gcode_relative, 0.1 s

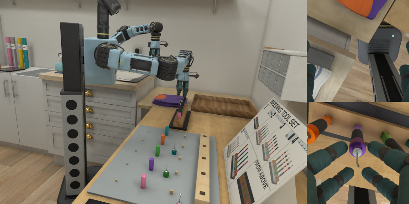R 507 -73 145, 0 0 -100, -17 -99 0, 23, tips 19 -20 130, 19 20 131, -19 13 128, -19 -13 129. L 393 225 299, 0 0 -100, 0 -100 0, 112, tips 19 66 131, 19 -66 131, -19 -66 131, -19 66 131. Base. Camera 66 -1250 466, 22 93 -29, 98 -21 6

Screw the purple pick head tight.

T1 G91 G1 X0.3 Y-0.4 Z0.2 A0.0 B0.0 C1.0 S24.3
T1 M100 (thumb) 0.0 -1.4 0.6
T1 M100 (index) 0.0 1.2 0.1
